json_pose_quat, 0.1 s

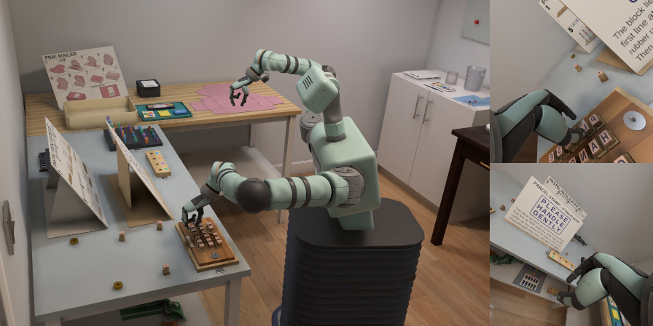R 398 -400 303, 0 0 -100, 100 0 0, 10, tips 13 23 104, 13 55 105, 5 36 62. L 556 118 64, 0 0 -100, -92 -39 0, 10, tips 13 -23 105, 12 -56 106, 5 -36 60. Base. Camera 504 1485 970, -7 -89 -44, -100 5 5
{"right": {"position": [0.398, -0.400, 0.303], "rotation": [0.002, 0.708, 0.706, 0.000], "gripper": 0.010, "thumb": [0.013, 0.023, 0.104], "index": [0.013, 0.055, 0.105], "middle": [0.005, 0.036, 0.062]}, "left": {"position": [0.556, 0.118, 0.064], "rotation": [0.001, -0.834, 0.551, 0.002], "gripper": 0.010, "thumb": [0.013, -0.023, 0.105], "index": [0.012, -0.056, 0.106], "middle": [0.005, -0.036, 0.060]}, "base": [0.000, 0.000, 0.000]}

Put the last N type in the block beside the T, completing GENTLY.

{"right": {"gripper": 0.011, "index": [0.012, 0.055, 0.105]}, "left": {"position": [0.572, 0.156, 0.079], "rotation": [0.001, -0.834, 0.552, 0.003], "index": [0.013, -0.055, 0.105], "middle": [0.005, -0.036, 0.062]}}
